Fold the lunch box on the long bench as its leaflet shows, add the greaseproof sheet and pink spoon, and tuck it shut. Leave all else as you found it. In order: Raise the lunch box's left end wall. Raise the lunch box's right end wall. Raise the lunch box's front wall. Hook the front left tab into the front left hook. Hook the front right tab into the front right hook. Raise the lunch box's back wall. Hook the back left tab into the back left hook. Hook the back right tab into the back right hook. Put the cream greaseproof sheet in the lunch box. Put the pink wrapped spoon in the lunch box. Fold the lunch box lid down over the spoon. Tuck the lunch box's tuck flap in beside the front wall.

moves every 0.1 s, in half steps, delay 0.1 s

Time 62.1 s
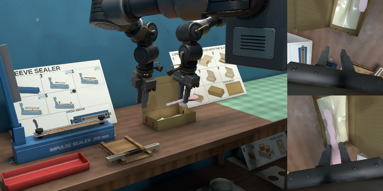C516 R538602582488597519444477580023e593510598 L496598563488597520551524417032e474504503

R442518487500504502500
R464514493
hold
hold
R502498500
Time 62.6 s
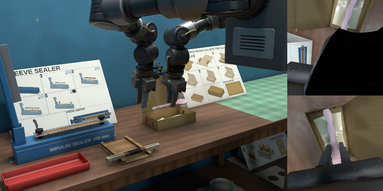C516 R527605579488597521450476583023e585513590 L496598563488597520551524417032e474504503

hold
hold
R494528511e495510493
R490558520498500498500
R489572518493500497500
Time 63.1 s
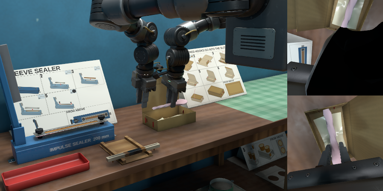C516 R526606580488597521450476583023e584513589 L496598563488597520551524417032e474505503

R492568512493500497500
R497554507493500495500
R500538502493500495511
R500518500
hold
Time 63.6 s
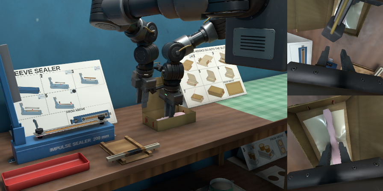C516 R525622583492599515449483584023e582523584 L496598563488597520551524417032e474505503

hold
hold
hold
R500454500
R504412497498500502506
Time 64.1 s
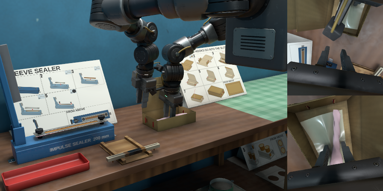C516 R525623583492599514449484584034e582524583 L496598563488597520551524417032e474505503

R524408479490498510500e547442566
R553430459479496520500e589464589
R571436466475496527500
R575436488473498528500 L509498502500500502503
R570434515473498528500 L533486504503500504500
